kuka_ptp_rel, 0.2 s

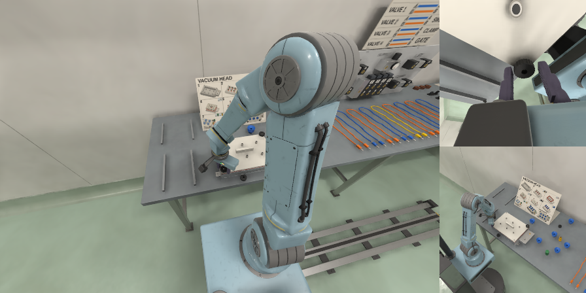R joints 4 15 22 137 -20 34 64, 373 90 77, 0 0 -100, -70 -71 0, 39. Torso joints 500. Base. Camera 17 168 625, 65 -14 -75, -21 -98 0

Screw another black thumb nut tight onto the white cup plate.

PTP_REL {A1 3.93, A2 -0.01, A3 5.28, A4 1.04, A5 -2.44, A6 -0.24, A7 -19.54}
